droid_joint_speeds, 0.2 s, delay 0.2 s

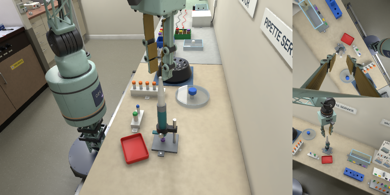R joints 35 19 100 0 61 -85, 598 -391 343, 0 0 -100, -77 64 0, 48. Torso joints 143. Base. Camera 678 -889 622, -20 77 -61, 98 19 -8

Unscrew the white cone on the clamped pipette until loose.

[0.00, 0.11, 0.15, 0.00, -0.24, 0.69, 0.73, 0.000, 0.000, 0.000, 0.00]
